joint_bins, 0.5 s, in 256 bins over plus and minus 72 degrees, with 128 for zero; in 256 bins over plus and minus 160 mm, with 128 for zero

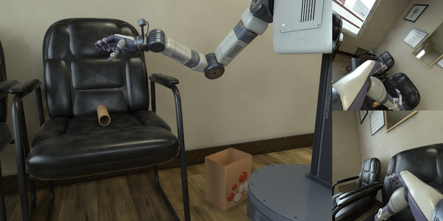R joints 21 43 -9 103 -13 -51 97, 676 -447 771, 85 3 -52, 35 -78 52, 96, tips 15 -12 123, 21 106 124, 4 106 125, -13 107 122, -28 104 102. L joints 80 14 -12 79 76 -80 64, 613 56 1146, -15 -96 -22, -99 16 -5, 96, tips 15 12 123, 21 -106 124, 4 -106 125, -13 -107 122, -28 -104 102. Torso joints 421. Camera 739 632 743, -28 -94 -21, -96 29 -3

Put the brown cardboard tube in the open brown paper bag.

146 140 104 102 149 164 104 255 128 128 128 128 128 128 128 128 128 128 128 128 128 128 128 128 128 128 128 128 128 128 255 128 128 128 128 128 128 128 128 128 128 128 128 128 128 128 128
